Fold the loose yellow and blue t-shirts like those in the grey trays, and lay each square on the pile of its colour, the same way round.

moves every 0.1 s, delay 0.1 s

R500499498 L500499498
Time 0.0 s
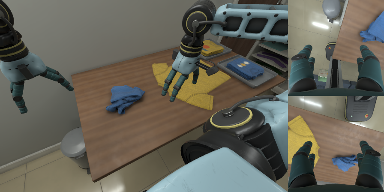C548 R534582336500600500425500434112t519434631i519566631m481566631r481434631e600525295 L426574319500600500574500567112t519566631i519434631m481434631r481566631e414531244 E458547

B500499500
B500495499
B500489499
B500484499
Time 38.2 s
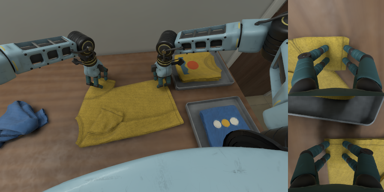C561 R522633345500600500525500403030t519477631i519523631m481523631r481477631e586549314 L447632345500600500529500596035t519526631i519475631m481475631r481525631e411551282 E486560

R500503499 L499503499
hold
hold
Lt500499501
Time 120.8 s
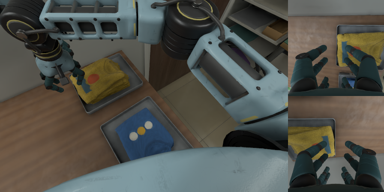C561 R440592318483598506418489444043t519470631i519530631m481530631r481471631e526541311 L425592340488599499582511556044t519530631i519470631m481470631r481530631e398537272 E486560

R539517529500499493500 L539516528501499493500
R536520527500500493500 L537519526501500493500
R534522526500500492500 L534522524501500493500
R531524526500500493500 L532524523502500494500
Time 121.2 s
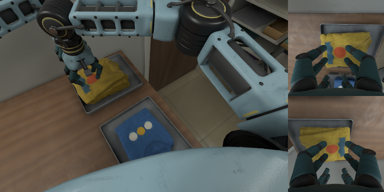C561 R452599327491599505418496443043t519470631i519530631m481530631r481471631e533544314 L437598350496600499583504556044t519530631i519470631m481470631r481530631e408541280 E486560

R528527525500500495500 L530527522501500495500
R526531524500500497500 L528532520501500497500
R524535521 L526536518
R518532516 L520533514
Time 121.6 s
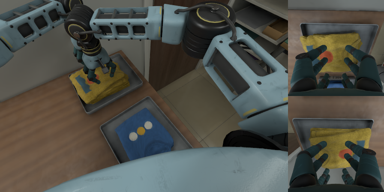C561 R461609336496600505418500443043t519470631i519530631m481530631r481471631e538548316 L447609357500600499583501556044t519530631i519470631m481470631r481530631e420548286 E486560

R513525511 L514526510
R507514506 L507515504
hold
L501501499
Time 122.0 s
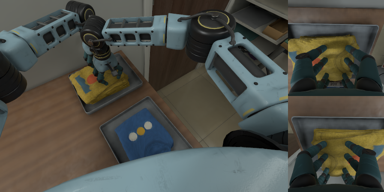C561 R465616339496600505418500443043t519470631i519530631m481530631r481471631e540551317 L450616360500600500583500556044t519530631i519470631m481470631r481530631e426552288 E486560

hold
hold
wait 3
R500499498 L499499498
hold
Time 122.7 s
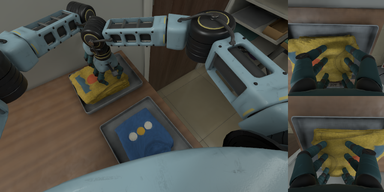C561 R465616339496600505418500443043t519470631i519530631m481530631r481471631e540551317 L451616360500600500583500556044t519530631i519470631m481470631r481530631e426552288 E486560

L500499498
R500500499
hold
hold
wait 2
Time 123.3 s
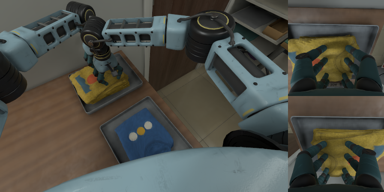C561 R464616339496600505418500443043t519470631i519530631m481530631r481471631e540551317 L450616360500600500583500556044t519530631i519470631m481470631r481530631e425552288 E486560

hold
L500500498
R501500499 L500501498
R501501499
L501501499
R500501499 L501501499
R500501499
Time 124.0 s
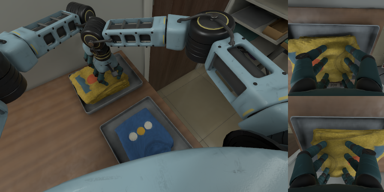C561 R464617339496600505418500443043t519470631i519530631m481530631r481471631e540552317 L450617360500600500583500556044t519530631i519470631m481470631r481530631e426552288 E486560

L500501498
R501501499 L500501498
R501501499 L500501498
R501501499 L500501498
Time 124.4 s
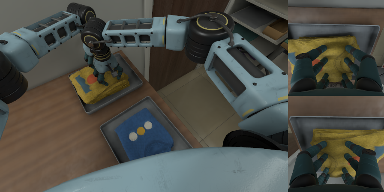C561 R464617339496600505418500443043t519470631i519530631m481530631r481471631e540552317 L450617360500600500583500556044t519530631i519470631m481470631r481530631e426552288 E486560

R501501499
L500501498
R500501499
R500501499 L501501499
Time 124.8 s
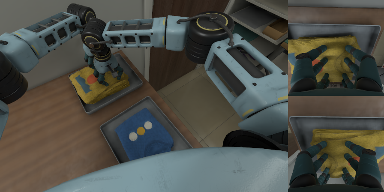C561 R464618339496600505418500443043t519470631i519530631m481530631r481471631e540552317 L450618360500600500583500557044t519530631i519470631m481470631r481530631e425553288 E486560

L501501499
R501501499
hold
hold
